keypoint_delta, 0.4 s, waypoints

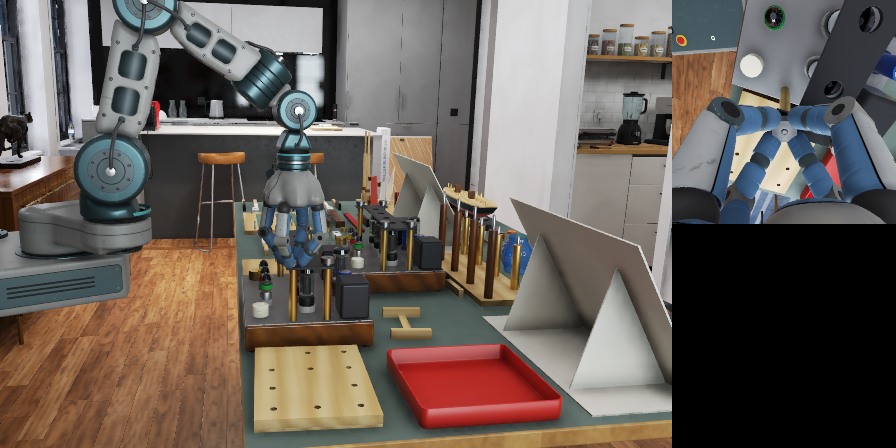R -72 293 1080, 0 100 -1, 96 0 -28, 17, tips 0 -17 157, 18 0 157, 0 18 157, -18 0 157. Base. Camera 470, 0 21 98, 100 -2 0

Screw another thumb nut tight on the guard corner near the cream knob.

R500499500527500510475500491t500521488i466500478m500468479r532500479 B500500500
